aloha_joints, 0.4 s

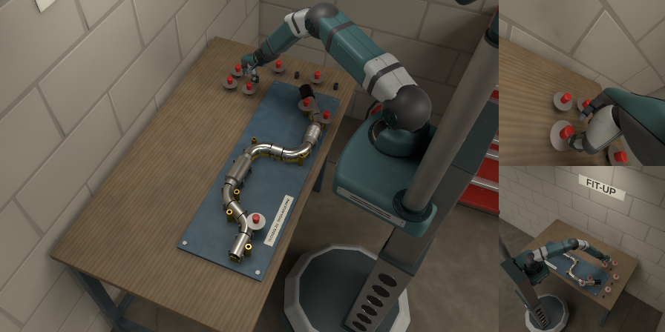R joints 23 76 68 -1 0, 703 -259 940, 0 0 -100, 92 -39 0, 18, tips 15 24 124, 15 70 125, 7 43 74. Torso joints 880. Base. Camera -69 853 2162, 34 -49 -80, -82 -57 0
[0.405, 1.323, 1.180, -0.009, 0.001, 0.19, 0.015, 0.024, 0.124, 0.015, 0.070, 0.125, 0.007, 0.043, 0.074, 0.880, 0.000, 0.000, 0.000]

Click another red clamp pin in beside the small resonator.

[0.405, 1.390, 1.121, -0.016, 0.001, 0.19, 0.015, 0.024, 0.124, 0.015, 0.069, 0.125, 0.006, 0.044, 0.074, 0.880, 0.000, 0.000, 0.000]
